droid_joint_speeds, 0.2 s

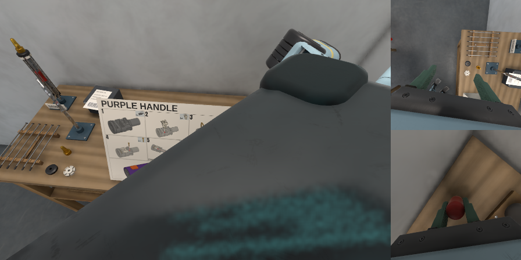R joints 85 39 126 56 -91 -50 166, 240 -799 55, 1 -21 -98, -100 -7 1, 34. L joints 108 33 -95 73 -96 88 74, 602 263 324, 17 12 -98, 56 -83 -1, 90. Torso joints 503. Base. Head -40 54. Camera 90 -47 658, 45 -38 -81, -64 -77 0

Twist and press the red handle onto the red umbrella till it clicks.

[0.69, -0.26, -0.42, 0.89, 0.10, -0.16, -0.78, 1.00, 0.00, 0.00, 0.00, 0.00, 0.00, 0.00, 0.00, 0.18, 0.000, 0.000, 0.000, 0.00, 0.00, 0.00]
